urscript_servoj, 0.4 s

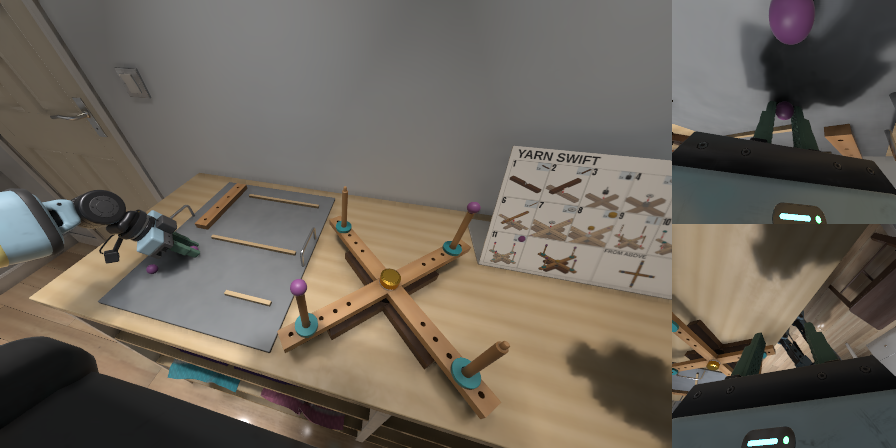R joints 121 76 -73 109 113 -110 -93, 392 -394 230, -16 18 -97, -73 -68 0, 56. L joints 127 83 -119 92 115 -48 130, 494 491 25, 35 -36 -86, 72 69 0, 23. Torso joints 400. Base. Head 14 43. Camera 197 20 490, 71 17 -68, 24 -97 0
servoj([2.1199, 1.3319, -1.2805, 1.9050, 1.9664, -1.9284, -1.6307]) # right
rq_move(125) # right
servoj([2.2167, 1.4547, -2.0801, 1.6099, 1.9990, -0.8441, 2.2659]) # left
rq_move(202) # left
set_torso([0.400])
set_base([0.000, 0.000, 0.0000])
set_head([0.2403, 0.7484])

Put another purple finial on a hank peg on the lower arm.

servoj([2.1196, 1.3311, -1.2809, 1.9029, 1.9657, -1.9284, -1.6322]) # right
servoj([2.2604, 1.4239, -2.0190, 1.6623, 1.9633, -0.9340, 2.3349]) # left
rq_move(255) # left
set_head([0.2375, 0.7462])
